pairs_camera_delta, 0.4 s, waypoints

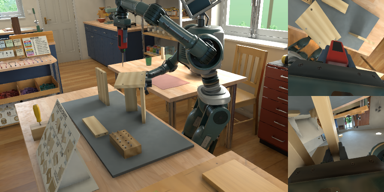R -8 -47 1601, -2 38 -93, 100 -5 -4, 18. L -126 -325 1537, -3 92 38, -62 -32 71, 42. Base. Camera 737, -5 -93 -37

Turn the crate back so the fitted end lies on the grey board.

R: position x=+1 y=+0 z=+0 rotation rx=+0.2 ry=-0.2 rz=-0.2 grip=-18 | L: position x=-9 y=-42 z=-72 rotation rx=+3.4 ry=-4.5 rz=+12.7 grip=-10 | base forward=+0 left=+0 turn_left=+0.0
